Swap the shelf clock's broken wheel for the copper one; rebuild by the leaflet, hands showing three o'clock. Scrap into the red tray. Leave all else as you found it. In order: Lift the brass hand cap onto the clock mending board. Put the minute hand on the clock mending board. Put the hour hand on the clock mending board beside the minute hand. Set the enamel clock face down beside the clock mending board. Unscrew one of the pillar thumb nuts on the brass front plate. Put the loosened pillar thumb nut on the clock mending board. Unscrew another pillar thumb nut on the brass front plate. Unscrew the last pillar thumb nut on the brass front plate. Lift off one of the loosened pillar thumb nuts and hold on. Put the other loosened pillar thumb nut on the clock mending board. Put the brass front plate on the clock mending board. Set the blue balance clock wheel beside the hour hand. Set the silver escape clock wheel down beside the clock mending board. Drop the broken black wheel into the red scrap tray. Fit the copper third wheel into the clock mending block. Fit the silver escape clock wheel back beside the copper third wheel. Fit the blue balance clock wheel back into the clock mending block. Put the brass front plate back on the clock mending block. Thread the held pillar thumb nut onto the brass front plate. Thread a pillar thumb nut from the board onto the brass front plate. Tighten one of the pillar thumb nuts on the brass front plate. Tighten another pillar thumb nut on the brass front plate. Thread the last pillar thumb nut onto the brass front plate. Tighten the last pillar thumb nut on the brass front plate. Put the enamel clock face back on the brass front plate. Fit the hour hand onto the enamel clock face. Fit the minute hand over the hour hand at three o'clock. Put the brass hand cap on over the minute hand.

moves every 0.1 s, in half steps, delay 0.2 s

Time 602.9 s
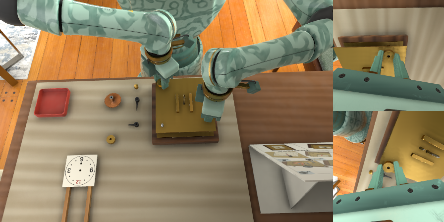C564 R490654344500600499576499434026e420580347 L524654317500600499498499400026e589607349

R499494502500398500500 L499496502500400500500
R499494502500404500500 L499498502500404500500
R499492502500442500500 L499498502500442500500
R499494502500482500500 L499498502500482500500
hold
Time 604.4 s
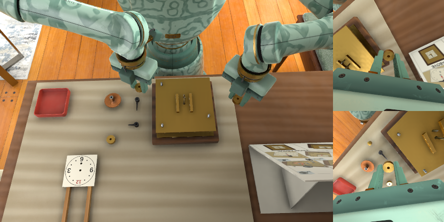C564 R472647334500600500584500446026e407575353 L546646325499600498574499433026e606609359

R423514457497592501500 L587510536
R440538468499570502500 L572532530
R459562478499544502500 L552558522
R479574487500522500500 L529572512
R491574496e502532490 L515572506
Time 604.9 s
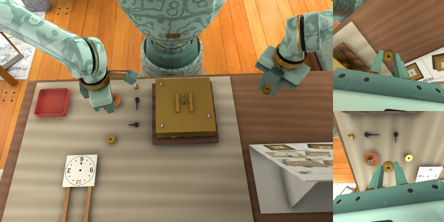C564 R451655322500600500517500401026e393583359 L569654335500600499574500433026e625611380

R496568500e507530488 L506566502500500500500
R499556502 L501556503
R502532501498500499500 L499532502
R502508501
hold
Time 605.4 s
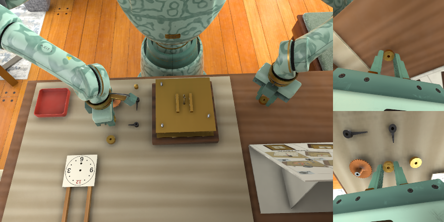C564 R450671321500600500514500401026e393591357 L571670335500600500574500433026e626618383

R499498502
hold
R499502502
R499504502
R500506500
R500508500
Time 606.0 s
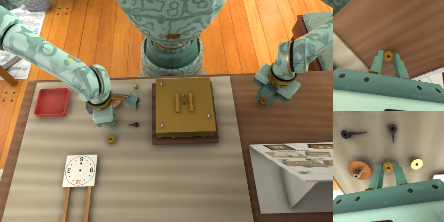C564 R450672321500600499514499401026e393592357 L571670335500600499574500433026e626618383

R501508503
R500498500
hold
hold
hold
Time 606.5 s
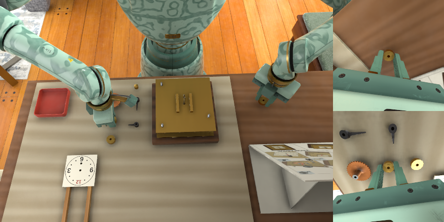C564 R450672321500600499514499401026e393592357 L571670335500600499574500433026e626618383

hold
hold
R501500503500500500510
hold
hold
hold
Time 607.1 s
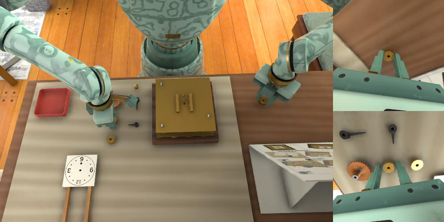C564 R450673321500600499514499401036e393592356 L571670335500600499574500433026e626618383

R500486500
R500458500
R502434501
R506420502
R514412502500508500500
R531412504500522500500
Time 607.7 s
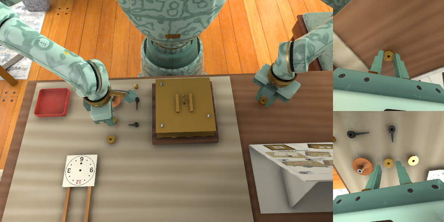C564 R450664321500600499514499401036e393588358 L571670335500600499574500433026e626618383

R552428507499544502500
R577454508500572500500
R593478511500586500500
R601494512500590500500
R603498513500590500500e580500464
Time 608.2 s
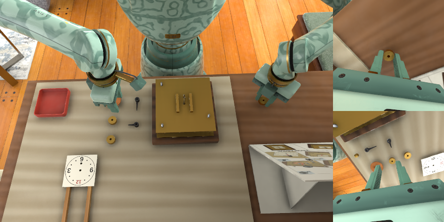C564 R465644323500600499471499404036e404578354 L571670335500600499574500433026e626618383

R601500512499588497500
R601500512498590499500
R601500512498592499500
R589502511499580497500
R570504510499558497500
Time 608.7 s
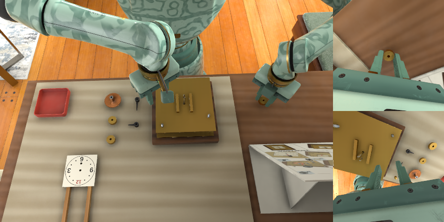C564 R493644326499600500408499460036e428580345 L571670335500600499574500433026e626618383

R543504505498534499500
R521502502498516499500
R504500502
hold
hold
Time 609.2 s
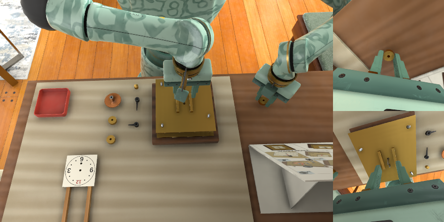C564 R507644327499600499400499499036e437582344 L571670335500600499574500433026e626618383

R500500500500498500526
hold
hold
R499498502
R499506502
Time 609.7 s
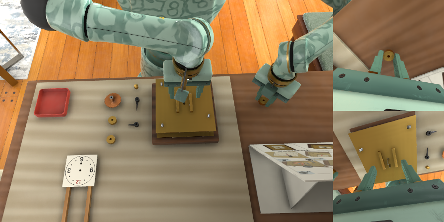C564 R507645327500600499400500498062e437582344 L571670335500600499574500433026e626618383

R499522502
R499534502
R501536503
R501534503
R500532500
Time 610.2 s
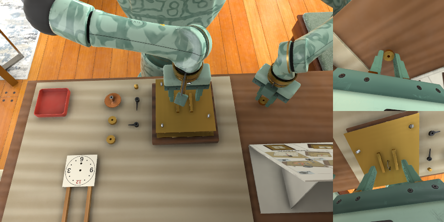C564 R507650327499600499400499498062e437585343 L571670335500600499574500433026e626618383

R499522502
R499510502
hold
hold
R500498500500500500460
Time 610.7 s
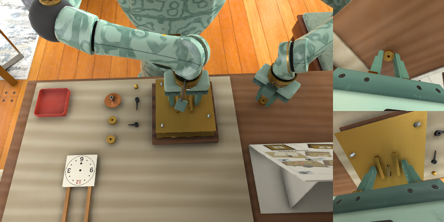C564 R507656327499600499400499498062e438589342 L571670335500600499574500433026e626618383

R500498500500500500460
R499498502500500500460
R499498502500500500490
R499496502500500500490
R499472502500500500490
R498444499
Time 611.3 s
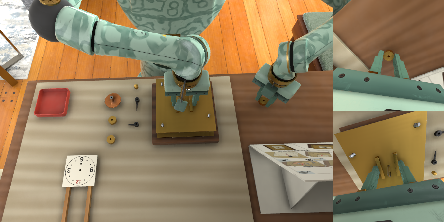C564 R507656327499600499400499498048e438589342 L571670335500600499574500433026e626618383

R492426488
R481424473
R458446441
R440474421
R439492413
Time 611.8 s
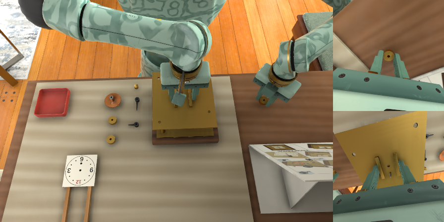C564 R504641323500600500400500497048e436582344 L571670335500600499574500433026e626618383

R441494414
R438494415
R436494415
R437496413
R439498413499502502500
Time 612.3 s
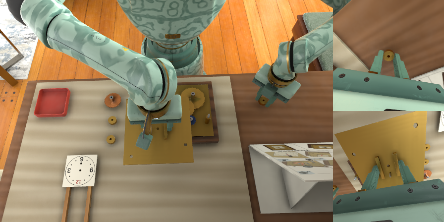C564 R485640296500600500400500497048e431582344 L571670335500600499574500433026e626618383

R443510419
R447528425
R462550447
R478568471
R491576490
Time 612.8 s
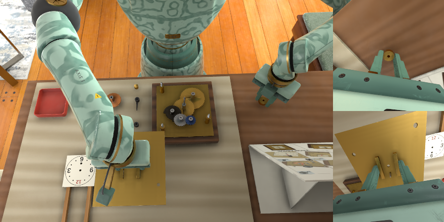C564 R470647275500600500400500498048e441592342 L571670335500600499574500433026e626618383

R498578499
R501574503500500500500
R501562503
R501536503
hold
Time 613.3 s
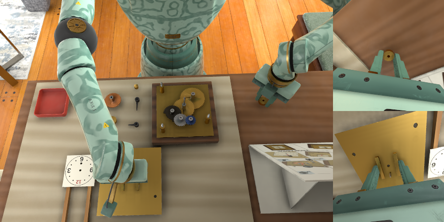C564 R468669273500600500400500498048e445605342 L571670335500600499574500433026e626618383

R501494503
hold
hold
R499496502
R499500502
R501502503
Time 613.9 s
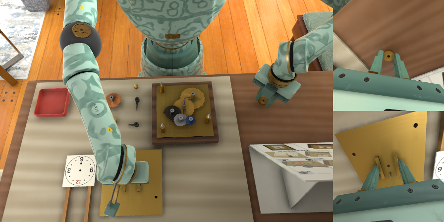C564 R469671273500600500400500498048e446607342 L571670335500600499574500433026e626618383

R501504503
R500508504
R499494502500500500500
hold
hold
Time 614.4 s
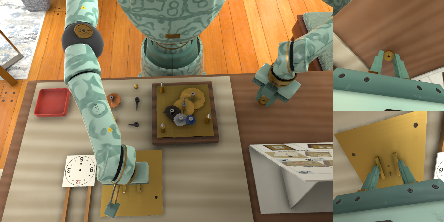C564 R469672273500600499400500498048e446607342 L571670335500600499574500433026e626618383

R501494503
hold
hold
R499498502500500500514
R499498502
hold
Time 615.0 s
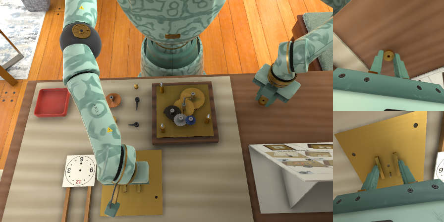C564 R469672273500600499400500498053e446607342 L571670335500600499574500433026e626618383

hold
R499498502
R499474502
R500444500
R505422504
R509410510500502500500
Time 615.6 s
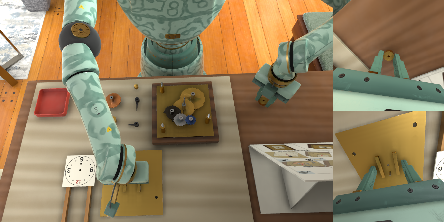C564 R469669273500600499400500498062e445606342 L571670335500600499574500433026e626618383

R519408521500518500500
R535418536500538500500
R554442553500560500500
R569472568500578500500
R575490575500584500500
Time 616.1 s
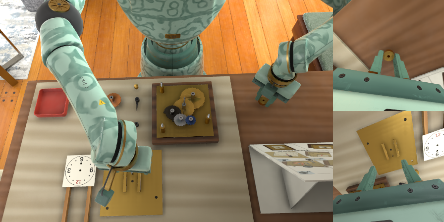C564 R475645280500600499402500519062e438588342 L571670335500600499574500433026e626618383

R576496578500584500500
R578498578501584498500
R578500576501582498500
R577504576501588498500
R573510574500592500500
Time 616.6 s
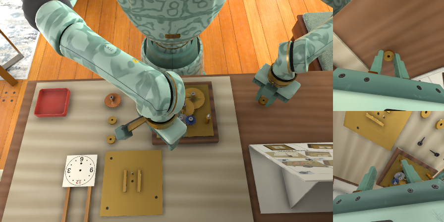C564 R494643298500600498438501579062e437585343 L571670335500600499574500433026e626618383

R557524556503564499500
R536538537503530499500
R517528520
R505510509
hold
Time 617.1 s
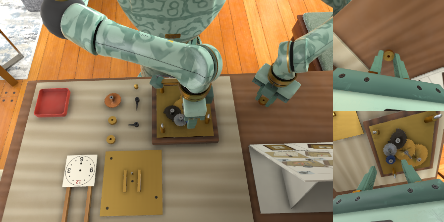C564 R511650315499600500498500600062e445589342 L571670335500600499574500433026e626618383

hold
R500514500500500500464
R503528499
R502530501
R502528501
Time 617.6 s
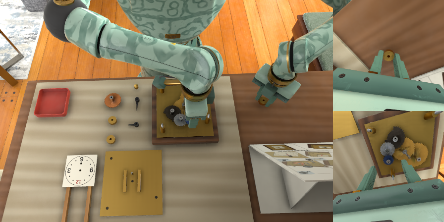C564 R511652315499600500498500600041e445591342 L571670335500600499574500433026e626618383

R499526502
R499522502
R499514502
hold
hold
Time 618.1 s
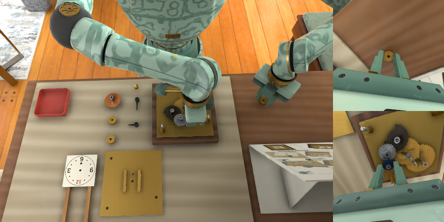C564 R511659315499600500498500600026e445595342 L571670335500600499574500433026e626618383

R500498500500500500474
hold
R499498502
hold
R499496502
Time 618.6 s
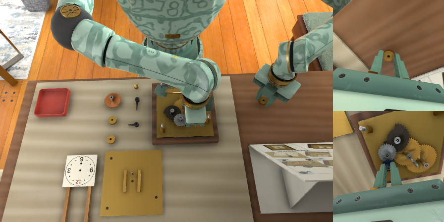C564 R511660315499600500498500600011e445595342 L571670335500600499574500433026e626618383

R500476500
R500452500
R492432499
R480422496
R450440490
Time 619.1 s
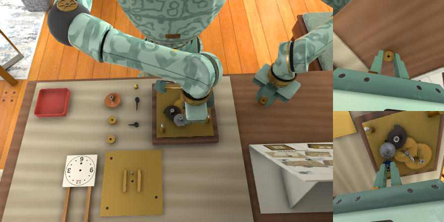C564 R511653315500600500498500600011e445592342 L571670335500600499574500433026e626618383

R419468481
R405490477
R401498478
R401500478
R403502479
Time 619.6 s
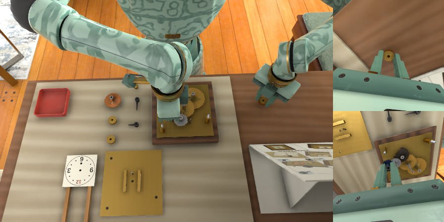C564 R493642311500600500498500600011e431584344 L571670335500600499574500433026e626618383

R418524483
R438552487
R462570493
R482576497
R494572500
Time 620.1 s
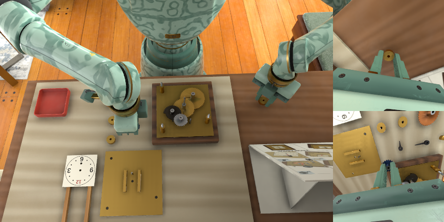C564 R470653305500600500498500600011e412590347 L571670335500600499574500433026e626618383

R499562502
R501540503
R499512502498500499500
R499500502
hold
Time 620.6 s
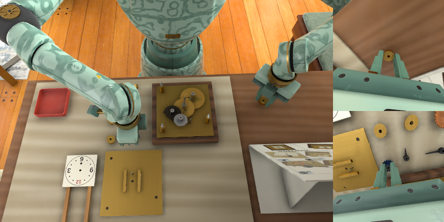C564 R469666305500600500498500600011e412598346 L571670335500600499574500433026e626618383

hold
R500500500
R500502500
R499506502
R499508502
R499508502
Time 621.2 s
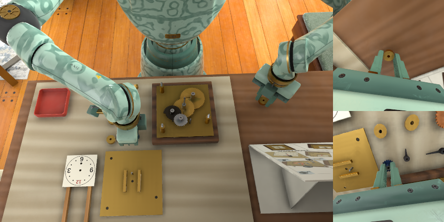C564 R469667305500600499498501600011e412598346 L571670335500600499574500433026e626618383

R499498502
hold
R500498500
hold
hold
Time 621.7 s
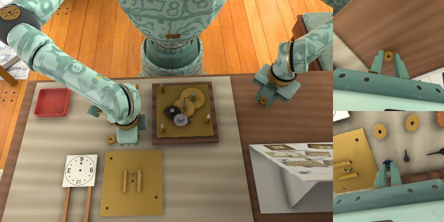C564 R469667305500600499498501600011e412598346 L571670335500600499574500433026e626618383

hold
R500500500500500500515
hold
hold
hold
R501494503
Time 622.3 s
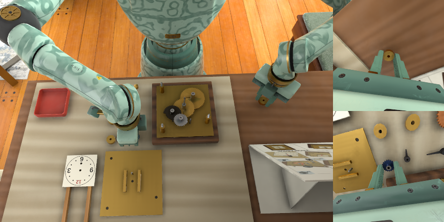C564 R469667305500600499498501600026e412598346 L571670335500600499574500433026e626618383

R501468503
R504440502
R517422507
R538420514
R569446522
